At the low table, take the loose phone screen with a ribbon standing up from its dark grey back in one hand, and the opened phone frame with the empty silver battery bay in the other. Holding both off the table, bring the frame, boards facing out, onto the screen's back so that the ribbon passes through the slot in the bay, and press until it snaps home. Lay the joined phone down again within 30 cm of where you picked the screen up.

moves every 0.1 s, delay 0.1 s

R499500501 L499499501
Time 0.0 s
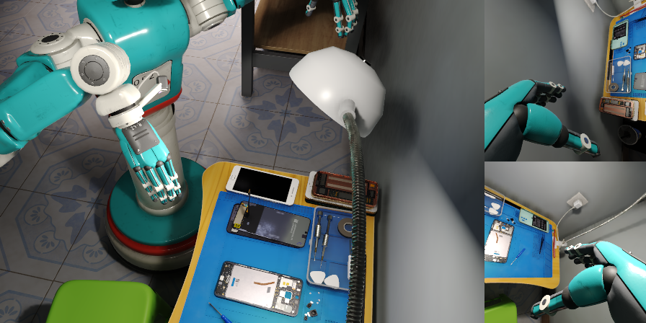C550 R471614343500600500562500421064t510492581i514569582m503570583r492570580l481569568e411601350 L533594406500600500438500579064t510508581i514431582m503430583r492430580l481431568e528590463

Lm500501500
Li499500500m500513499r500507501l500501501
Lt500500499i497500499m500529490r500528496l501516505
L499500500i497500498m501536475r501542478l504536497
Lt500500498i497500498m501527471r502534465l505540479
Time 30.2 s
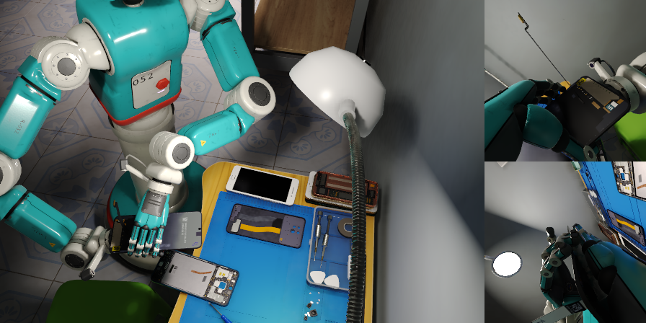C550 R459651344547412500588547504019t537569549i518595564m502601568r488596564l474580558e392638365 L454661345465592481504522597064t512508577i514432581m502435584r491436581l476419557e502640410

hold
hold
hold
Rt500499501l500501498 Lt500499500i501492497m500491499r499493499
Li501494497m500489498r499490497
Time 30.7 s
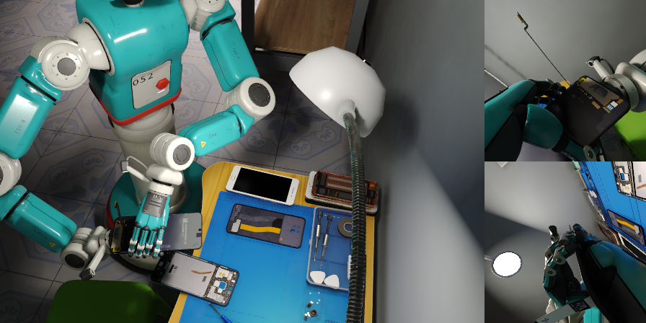C550 R459651344547411500588547504019t537569549i518595564m502601568r488596564l474580557e392638365 L454661345465591480504523597064t513507577i514430581m502433584r491434581l476419557e502640410

Li502494497m501489498r498490497
Rl499501498 L500499501i502494497m500489496r498490496
Li501493496m500490496r499490495
Rt500501499 Li501493496m500492497r500491495
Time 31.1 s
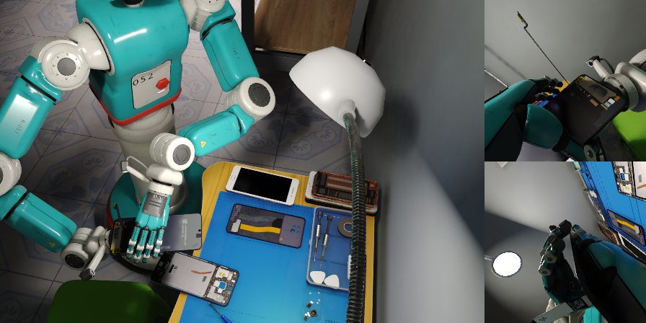C550 R459651344547412500588547503020t537568550i518595564m502601568r488596564l474580557e392638365 L454661345465592480504523597064t513507577i517421576m502418580r489421576l476419557e502640410

Li500494496r500493496
Lt500501500i501494495m500497499r500496498
Rl500500499 Li501495495m500497499r500497499
Li501495495m500497499r500498499
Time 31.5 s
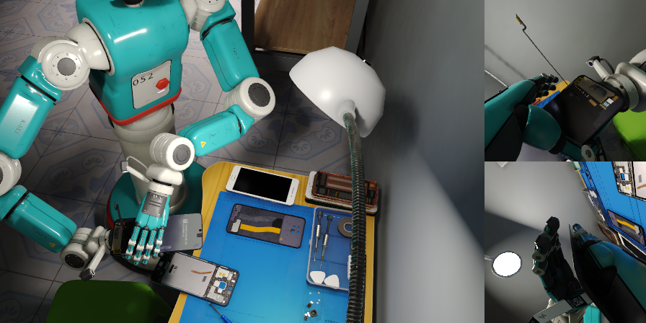C550 R459651344547412500588547503019t537569549i518595564m502601568r488596564l474580557e392638365 L453661345465592480504523597064t513508577i517414571m502413578r489413572l476419557e502640410

Li500494494r500498498
Li500494494
Li500496496
L500500505r500499500
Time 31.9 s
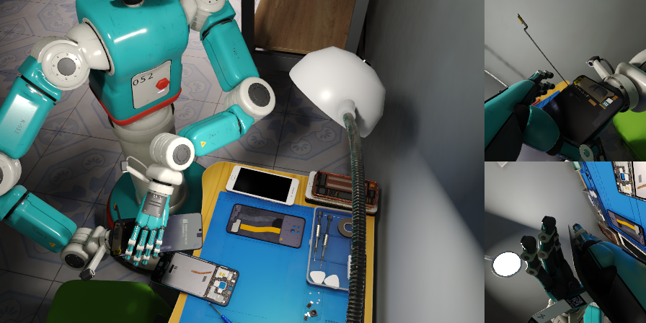C550 R459651344547412500588547503019t537569549i518595564m502601568r488596564l474580558e392638365 L453661345465592480504523597064t513508577i518407564m502411578r489412571l476419557e502640410

Rl499502498 L500500508
L500499508
L499498507i500501502m500499499
Rl500501498 L500496505i500502503r501500499
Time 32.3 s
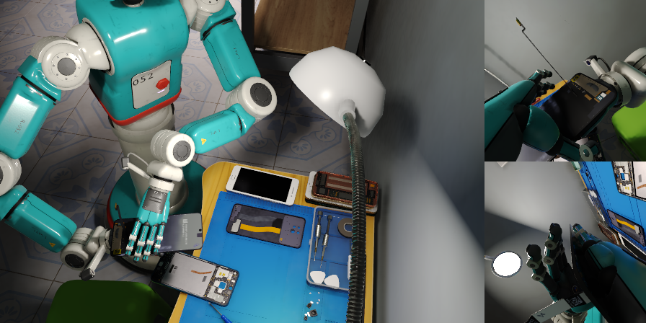C550 R459651344547412500588547503019t537569549i518595564m502601568r488596564l473581556e392638365 L453661348465591480504523597064t513508577i518407564m502411578r489411571l476419557e503641411

L501492503
L503486502i500500501m501500500
Rl500501499 L506482501
Rl500501499 L510476501r500499500e511484496
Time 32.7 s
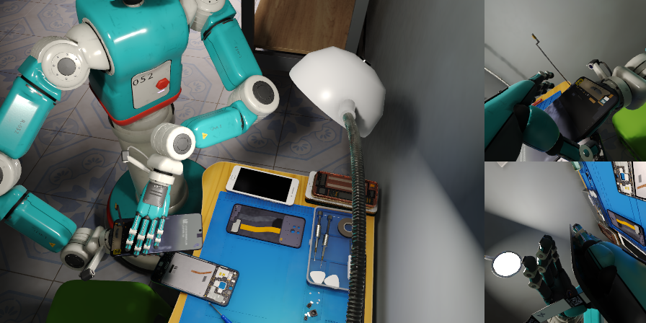C550 R459651344547412500588547504019t537569549i518595564m502601567r488596564l474581557e392638365 L454657348465592480504523597064t513508577i518408566m502410577r489411570l476419557e504640411

L513473502i500499499
Rl500501499 L509481502
L503492502
hold
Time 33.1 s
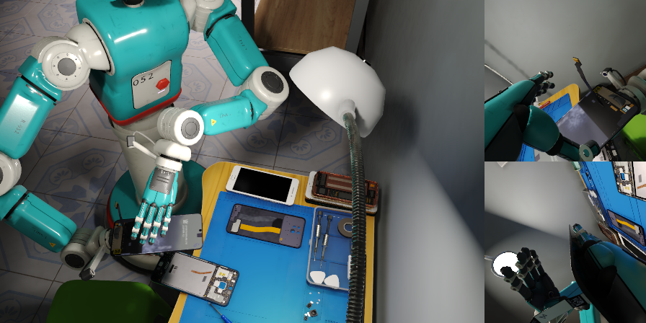C550 R459651344547412500588547503019t537569549i518595564m502601567r488596564l474582555e392638365 L458649349465592480504523597064t513508577i518406565m503410577r489410570l476419557e509634410

hold
R495499499 L505500499502504498500
R489499497 L510501497503509497500
R483499494 L512500496504510497500
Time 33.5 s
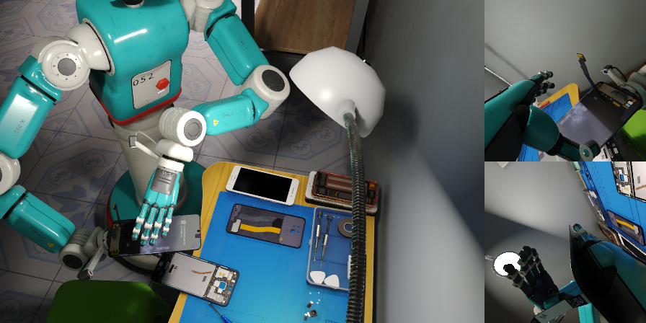C550 R457651343547412500588547504019t537569549i518595564m502601567r488596564l474582555e391637365 L460649348466593485511520597064t513508577i518406565m503410577r489410570l476419557e510632410

R479499492 L511500497504510497500
R475499490e497493498 L511500497504510496500
R471499488 L512499497503510496500
R470499488 L511499497503510497500
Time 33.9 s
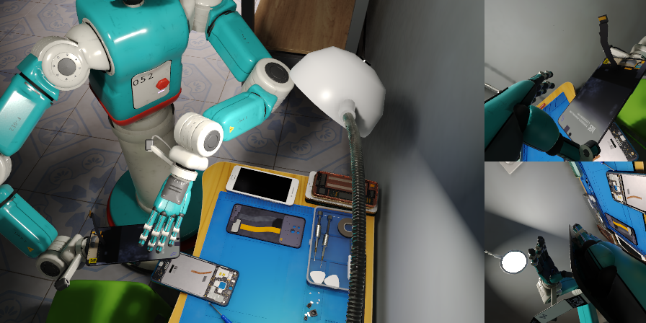C550 R446651338547412500588547503019t537569549i518595564m502601567r488596564l474582555e389634365 L465649346469595495526514596064t513508577i518406565m503410577r489410570l476419557e511628409

R470499488 L511501497504510497500
R470499488 L510505497503509497500
R471499488 L508511498503508497500
R474499490 L506523499502505498500
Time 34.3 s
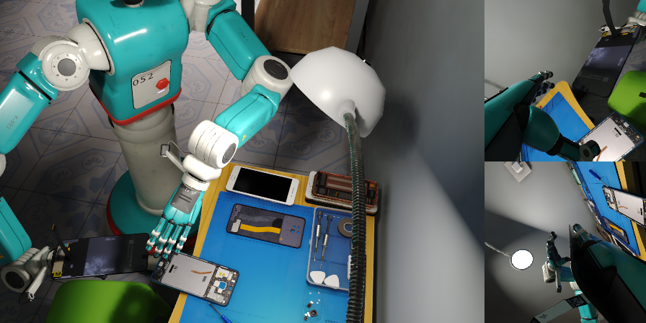C550 R434651333547412500588547504019t537569549i518595564m502601567r488596564l474582555e388633365 L470652344473596504539507592064t513508577i518406565m503410577r489410570l476419557e510627407

R477498491 L504534500501503499500
R482498493 L502541501
R487499495 L501543502
L500543502
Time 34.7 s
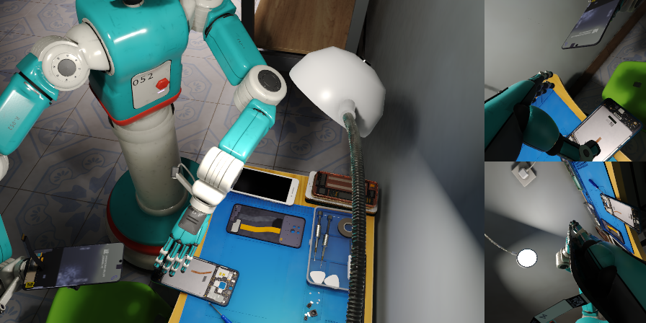C550 R425651329547412500588547504019t537569549i518595564m502601567r488596564l474582555e389635365 L471669344474596505541506591064t513508577i518406565m503410577r489410570l476419557e506634408

R498498501 L500540502500501499500
R500498502 L500535502e485508497
L500529502e487503495
L500516501e491501496
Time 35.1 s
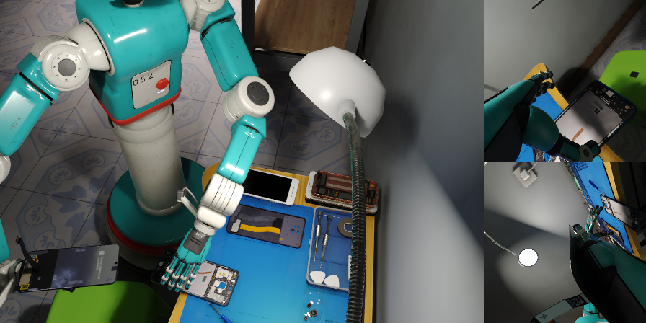C550 R425651329547412500588547504019t537569549i518595564m502601567r488596564l474582555e389635365 L471683344475597506542505590064t513508577i518406565m503410577r489410570l476419557e502639408

L500504502
hold
hold
L500499502
hold
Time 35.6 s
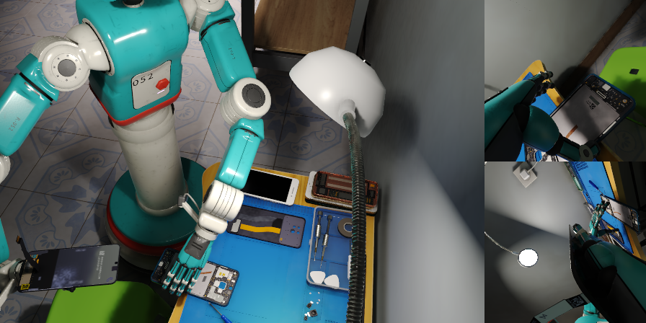C550 R425651329547412500588547504019t537569549i518595564m502601567r488596564l474582555e389635365 L471686344475597506542506590064t513508577i518406565m503410577r489410570l476419557e500639408

hold
R501498502
hold
hold
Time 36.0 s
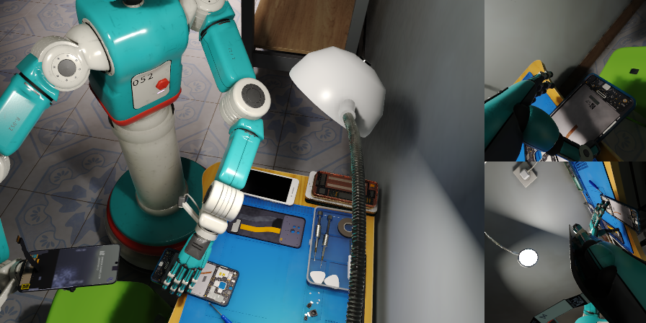C550 R425651329547412500588547504019t537569549i518595564m502601567r488596564l474582555e389635365 L471686344475597506542505590064t513508577i518406565m503410577r489410570l476419557e500639408

hold
L496503505
L493509507
L494511506
L496509505500499501500
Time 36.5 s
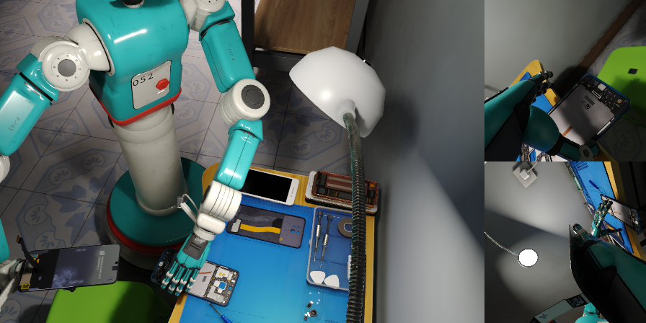C550 R425651329547412500588547504019t537569549i518595564m502601567r488596564l474582555e389635365 L469689345475597506542506590064t513508577i518406565m503410577r489410570l476419557e499641408

L497507503
L498506502
L499503501
L499500501
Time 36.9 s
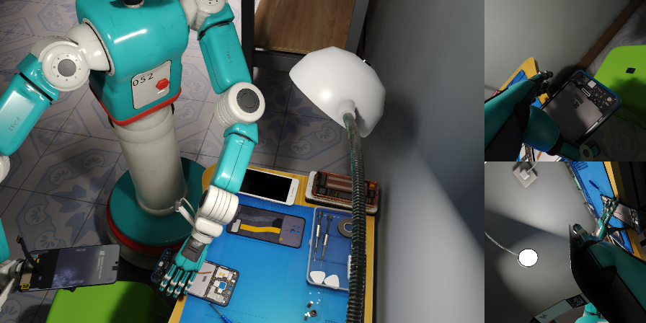C550 R425651329547412500588547504019t537569549i518595564m502601567r488596564l474582555e389635365 L468692345474596506541506591064t513508577i518406565m503410577r489410570l476419557e497642408

hold
hold
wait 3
L500498503
hold
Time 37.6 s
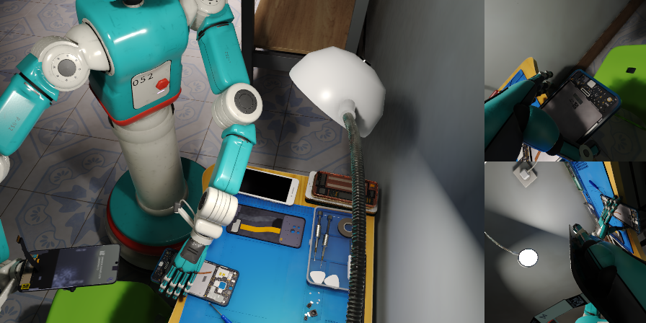C550 R425651329547412500588547504019t537569549i518595564m502601567r488596564l474582555e389635365 L468693345474596506541506591064t513508577i518406565m503410577r489410570l476419557e496642408

L500498503
hold
hold
L500499502500501499500
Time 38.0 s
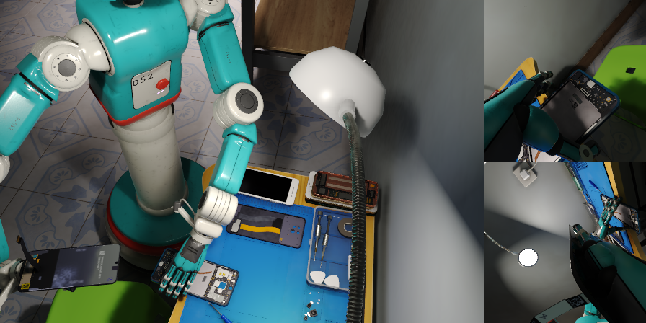C550 R425651329547412500588547504019t537569549i518595564m502601567r488596564l474582555e389635365 L468692345474596506541506591064t513508577i518406565m503410577r489410570l476419557e497642408

hold
L500499501
hold
hold
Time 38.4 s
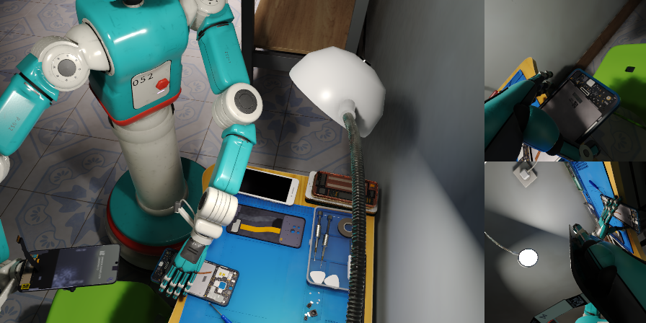C550 R425651329547412500588547504019t537569549i518595564m502601567r488596564l474582555e389635365 L468693345475597506542505590064t513508577i518406565m503410577r489410570l476419557e496642408

hold
Li499505505m500508504r501508506
Li498504504m500513507r502512508
Li498509508m499513506r501512507
Li498511508m500512504r501512505
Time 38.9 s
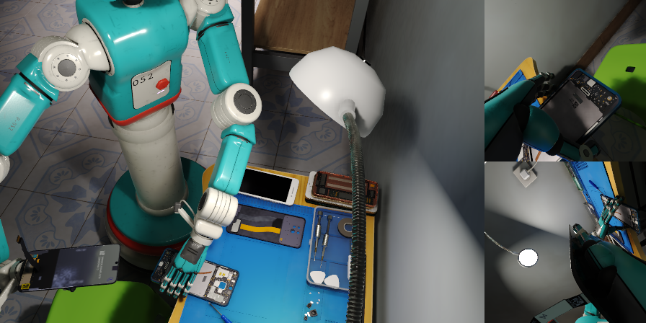C550 R425651329547412500588547504019t537569549i518595564m502601567r488596564l474582555e389635365 L468693345475597506542505590064t513508577i516410569m503419582r491419576l476419557e496642408

Li499512507m500509502r501509503
Li499512506m500511502r501509503
Lt500499500i499511505m499513502r501512503
Li499510504m499514501r500514503
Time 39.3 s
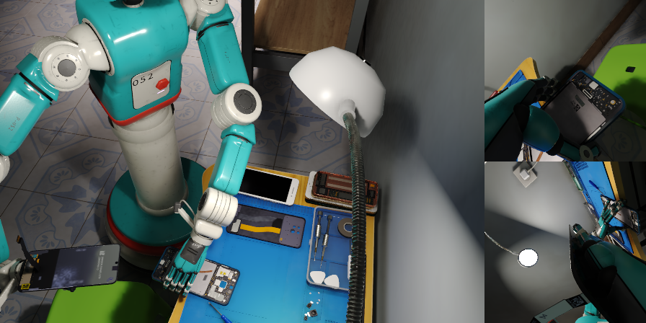C550 R425651329547412500588547504019t537569549i518595564m502601567r488596564l474582555e389635365 L468693345475597506542505590064t513509577i515425578m503429584r492428580l476419557e496642408

Li499510503m500514501r500514502
Li499512503r500513502
Li500513503m501512500r501511501
Lt495497500i500513502m501510500
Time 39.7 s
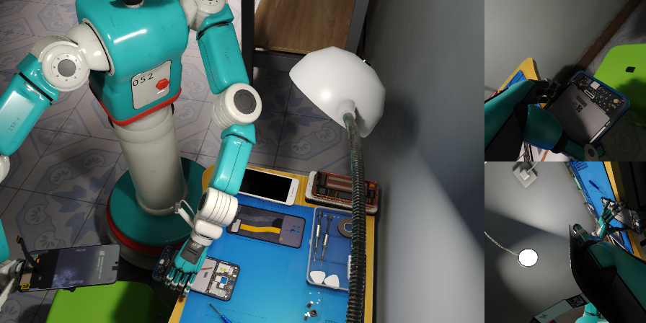C550 R425651329547412500588547504019t537569549i518595564m502601567r488596564l474582555e389635365 L468693345475597506542505590064t517510577i514429580m502433585r491434581l476419557e496642408

L500498503
L501494503
L502488502
L504484501
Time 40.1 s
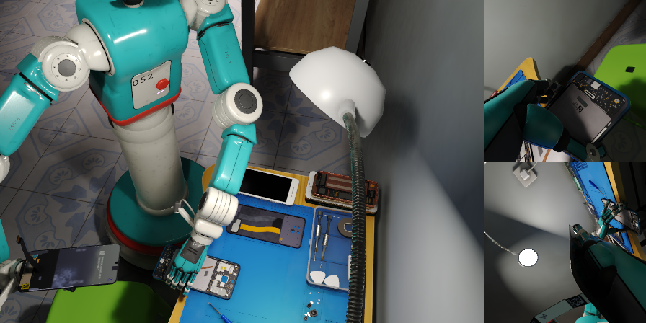C550 R425651329547412500588547504019t537569549i518595564m502601567r488596564l474582555e389635365 L469691345475597506542505590064t517511577i514430580m502434585r491435581l476419557e498641408

L507482500
L510480500e511489499
L513478499499500500500e512487498
L515478499
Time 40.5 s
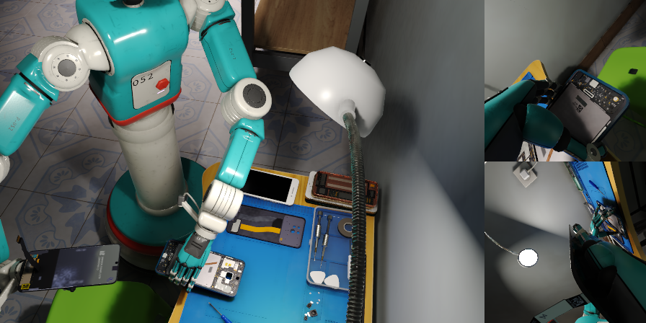C550 R425651329547412500588547504019t537569549i518595564m502601567r488596564l474582555e389635365 L472684344475597506542505590064t517511577i514430580m502434585r491435581l476419557e503637408

L514479499
L509486500
hold
hold
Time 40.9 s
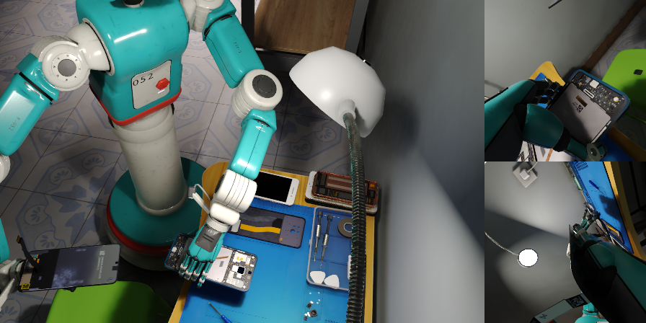C550 R425651329547412500588547504019t537569549i518595564m502601567r488596564l474582555e389635365 L477678343475597505542506590064t517511577i514430580m502434585r491435581l476419557e506634408

hold
hold
hold
hold
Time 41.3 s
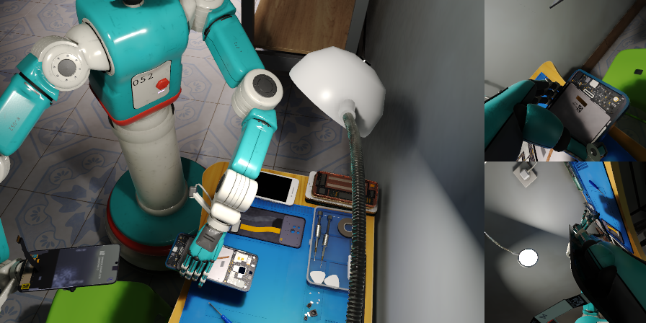C550 R425651329547412500588547504019t537569549i518595564m502601567r488596564l474582555e389635365 L477678343475597505542506590064t517511577i514430580m502434585r491435581l476419557e506634408

L500499502
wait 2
L496481502500497499500
R501498502 L492463503500494499500
R505498504 L490456504499493499500
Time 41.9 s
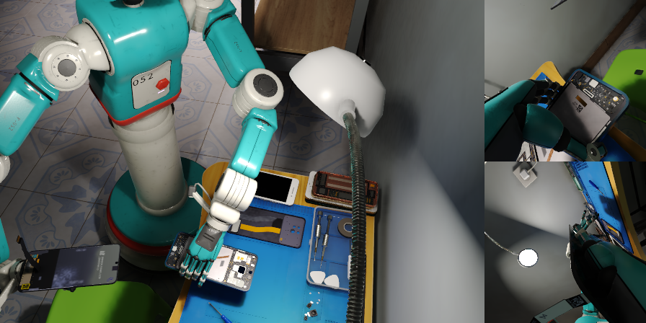C550 R425651329547412500588547504019t537569549i518595564m502601567r488596564l474582555e389635365 L476673343475597505540506592064t517511577i514430580m502434585r491435581l476419557e509631408

R510499506 L490455504499493499500
R516499509 L490455503499493499500
R521498512 L490456503499493499500e503475495
R526498514 L490457504499493499500e501474495
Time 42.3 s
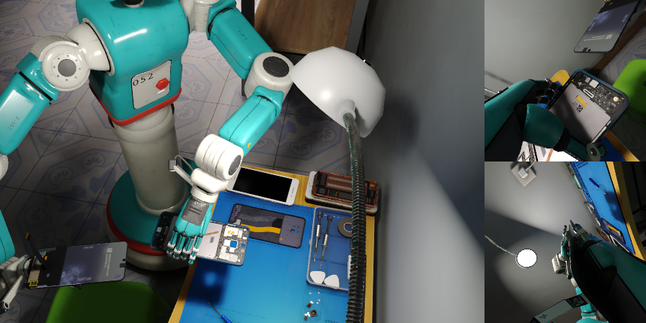C550 R430651331546411500589546504019t537569549i518595564m502601567r488596564l474582555e387634365 L472654344477597501530506595064t517511577i514430580m502434585r491435581l476419557e512621407

R529499514 L489459504500493499500
R530499515 L486464504500493499500
R530499515 L482470504499494499500
R530499514 L479477505499494499500
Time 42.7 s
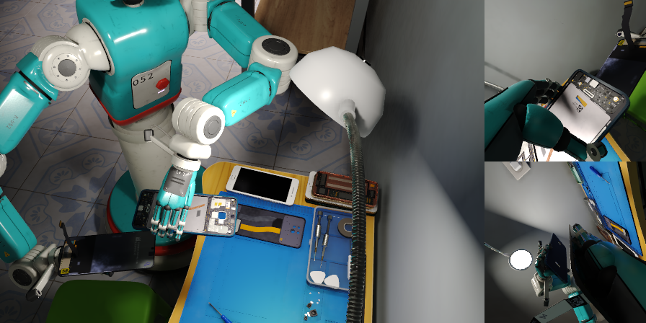C550 R442651337546411500589546503019t537569549i518595564m502601567r488596564l474582555e388634365 L466638345478598498520506598064t517511577i514430580m502434585r491435581l476419557e511612405

R529498514e509505496 L478483505499494499500
R527498514 L479490505499494499500e486486492
R524499512 L482496504499495499500e489485495
R518499509 L485500504500496499500e490489496
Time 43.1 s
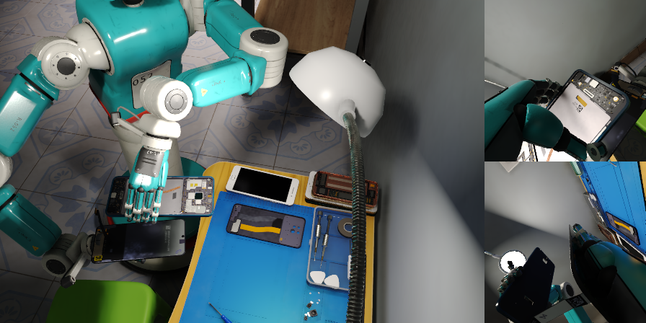C550 R454651342546411500589546504019t537569549i518595564m502601567r488596564l474582555e391636364 L458632346480598495512507599064t517511577i514430580m502434585r491435581l476419557e506605402

R513498507 L487503503500497500500e492494497
R507499505 L492505503e494498497
L496505502500499500500e496499498
R500499501 L499503502e498499499
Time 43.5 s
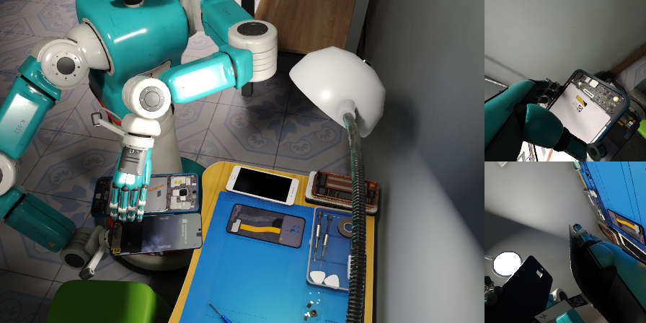C550 R459651344547411500588547503019t537569549i518595564m502601567r488596564l474582555e392638364 L453634347480598494508507599064t517511577i514430580m502434585r491435581l476419557e503603401

hold
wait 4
L500499501
R500499501
hold
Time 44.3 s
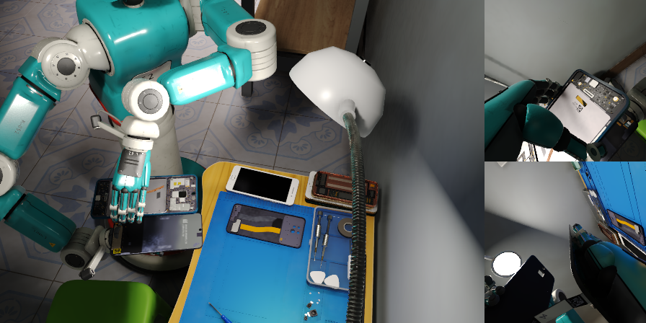C550 R459651344547412500588547504019t537569549i518595564m502601567r488596564l474582555e392638364 L453635347481598494508507599064t517511577i514430580m502434585r491435581l476419557e503603401

R500499501
hold
L500500501
L500502502500500499500
L500505502500500498500
L500505502
L500504502
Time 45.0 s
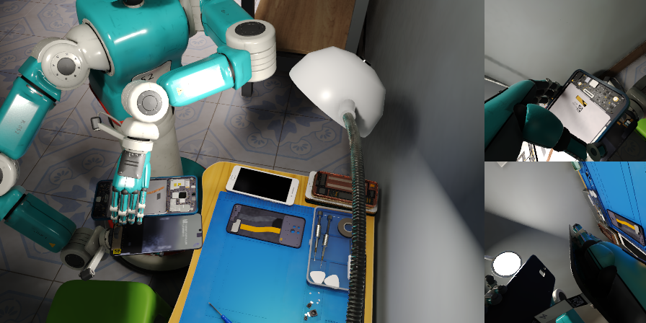C550 R459651344547412500588547504019t537569549i518595564m502601567r488596564l474582555e392638364 L453636347482598494508507599064t517511577i514430580m502434585r491435581l476419557e503604401

L500504502
L501504502
L501504501
L500504501
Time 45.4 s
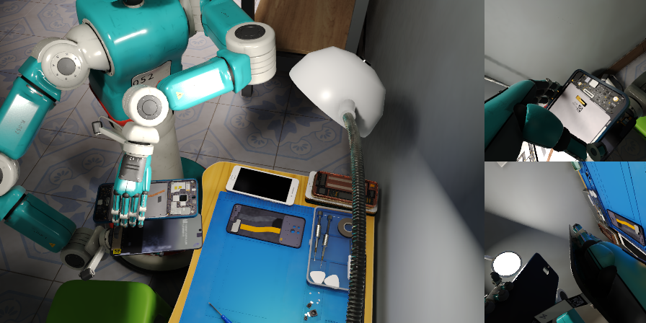C550 R459651344547412500588547504019t537569549i518595564m502601567r488596564l474582555e392638364 L453638347482598494508507599064t517511577i514430580m502434585r491435581l476419557e503604401

L500505501
L501506500
L501506499
L501505499
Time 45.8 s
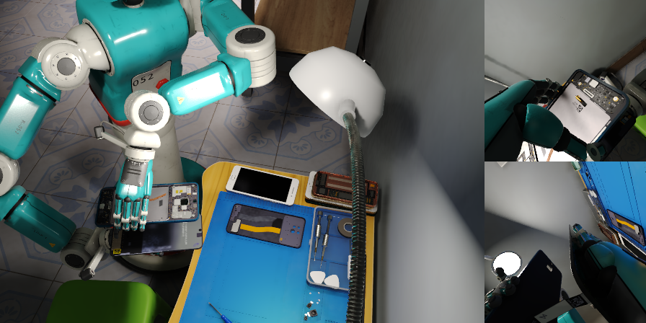C550 R459651344547412500588547504019t537569549i518595564m502601567r488596564l474582555e392638364 L453641347482598494508507599064t517511577i514430580m502434585r491435581l476419557e503606401

L501503500
hold
hold
hold
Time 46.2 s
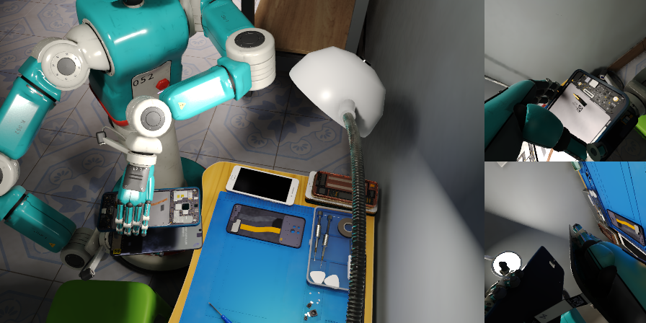C550 R459651344547412500588547504019t537569549i518595564m502601567r488596564l474582555e392638364 L453642346482598494508507599064t517511577i514430580m502434585r491435581l476419557e503607401

L500503500
L500507499
L501511499
L501512500
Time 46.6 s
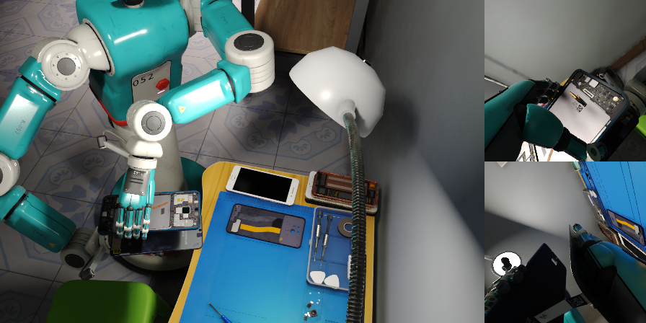C550 R459651344547412500588547504019t537569549i518595564m502601567r488596564l474582555e392638364 L454645345482598494508507599064t517511577i514430580m502434585r491435581l476419557e502609400

L500514501e498516499
L500515501e499518500
L500515501e498518500
L500514500e498517501
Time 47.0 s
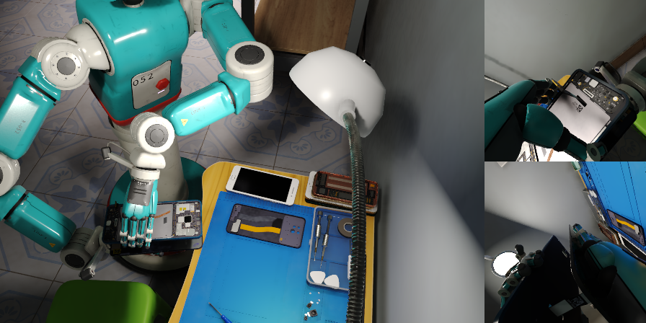C550 R459651344547412500588547504019t537569549i518595564m502601567r488596564l474582555e392638364 L454651345482598494508507599064t517511577i514430580m502434585r491435581l476419557e502614400

L500512500e497515501
L500510501
L500506502
hold
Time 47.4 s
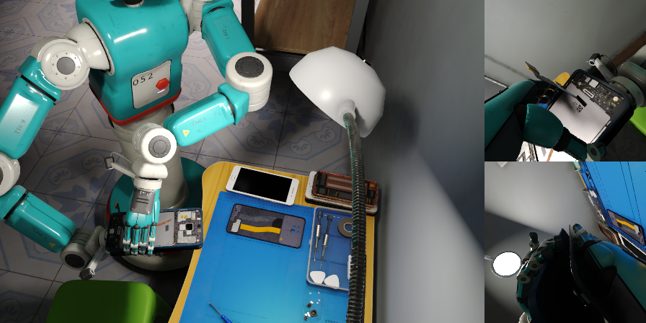C550 R459651344547412500588547504019t537569549i518595564m502601567r488596564l474582555e392637364 L454657345482598494508507599064t517511577i514430580m502434585r491435581l476419557e502620401

R500499501
hold
L500499501
L501501501
L501503501501499500500
L501504501
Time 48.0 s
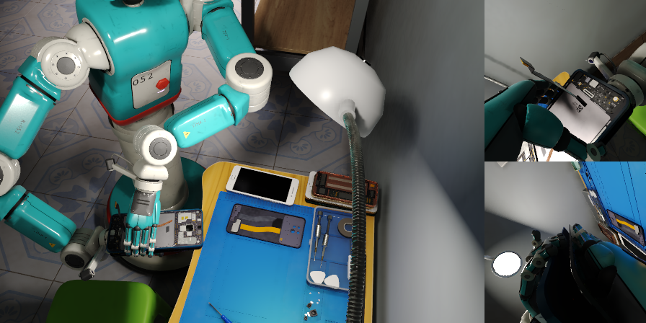C550 R459651344547412500588547504019t537569549i518595564m502601567r488596564l474582555e392637364 L454658344482598495507506600064t517511577i514430580m502434585r491435581l476419557e501620401

L500503501500500500500
L500502502e499509501
Rt500500501 L500502503e499511502
L500502503
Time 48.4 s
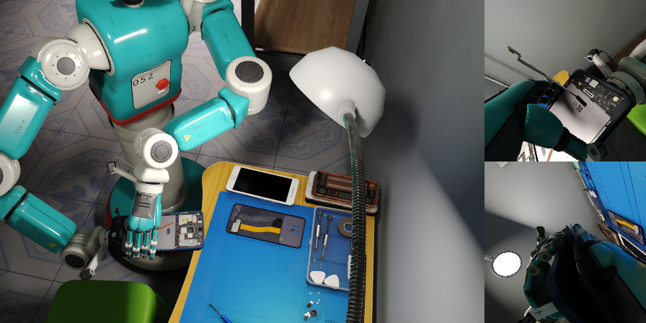C550 R459651344547412500588547504019t536569549i518595564m502601567r488596564l474582555e392638364 L454659345482598495507506600064t517511577i514430580m502434584r491435581l476419557e501623401

Rt501499501 L500502502
Rt499500501
Rt501500500
hold
